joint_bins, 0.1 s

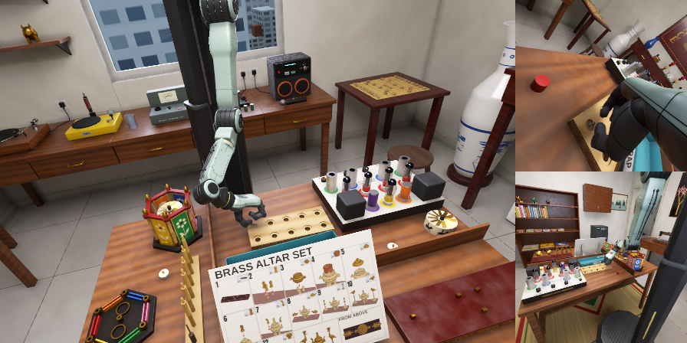R joints 50 10 68 37 -104 -140, 389 -191 49, 22 9 -97, 5 99 11, 4, tips 22 39 129, 24 73 131, 8 52 90, -13 49 79. Torso joints 793. Base. Camera 1054 -603 818, -68 47 -56, 62 78 -10

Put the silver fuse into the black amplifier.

128 129 124 128 130 126 8 128 128 128 128 128 128 128 128 128 128 128 128 128 128 128 128
